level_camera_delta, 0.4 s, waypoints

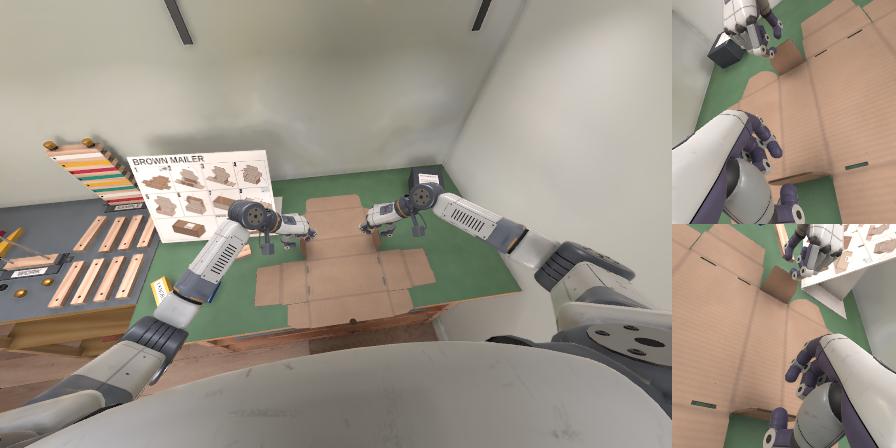R 131 631 408, -2 100 1, -99 -2 16, 17, tips 17 24 106, 17 69 108, 6 43 74, -10 40 66, -22 39 59. L -114 630 372, 2 100 1, -91 2 -41, 18, tips 17 -24 107, 17 -70 107, 7 -44 74, -10 -40 66, -21 -39 59. Base. Head -9 54. Camera 704, 0 81 58, 100 0 0

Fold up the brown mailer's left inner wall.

R464492445505529514501t500499501m500500499r500500499l501499501 L463489438505488491501t500500499i500500500m500500500r500500500l500500500 B500500500 E500500
